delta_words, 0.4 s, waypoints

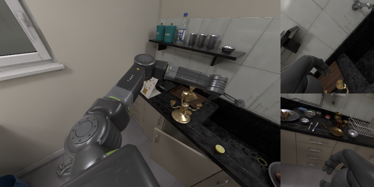R 485 444 -642, -10 94 32, 96 0 29, 19, tips 15 30 124, 23 64 125, 7 64 125, -10 40 66, -22 39 59. L 417 372 419, 9 95 29, -83 24 -51, 46, tips 14 -16 125, 24 -78 126, 6 -77 125, -10 -40 66, -22 -39 59. Base. Head 57 38. Camera 665, 0 61 79, 100 0 0

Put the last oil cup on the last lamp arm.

R right 0 tipaway 0t500500500i500499500m500500499r500500500l500499499 L left 24 up 72 near 62 tipnear 2 cw 13 tipright 11 open 1t500501500i500500500m500500500r500500500l501500499 B500500500
